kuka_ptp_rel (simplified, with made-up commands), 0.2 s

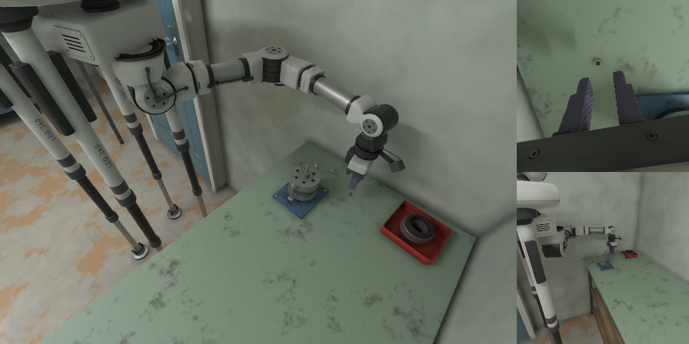R joints -57 90 92 84 91 86 -17, 813 149 68, 5 1 -100, -18 -98 -2, 24. Torso joints 624. Base. Camera 751 -406 624, -29 61 -74, 90 44 1

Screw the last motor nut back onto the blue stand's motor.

PTP_REL {A1 1.65, A2 -1.91, A3 1.54, A4 -3.80, A5 0.21, A6 -0.48, A7 -8.77}
